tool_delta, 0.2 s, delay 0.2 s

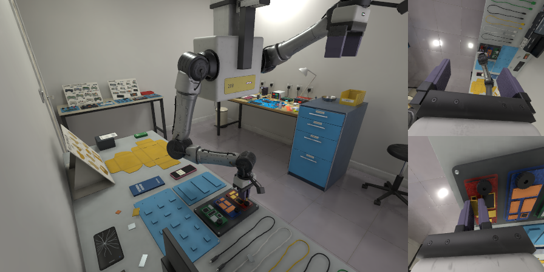R 167 604 701, 0 100 -1, -79 0 -61, 12. L 379 14 583, 0 100 0, -80 0 -59, 94. Base. Camera 1449, -1 40 91, 100 2 0

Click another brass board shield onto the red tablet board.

R500500503508505502494 L500500500
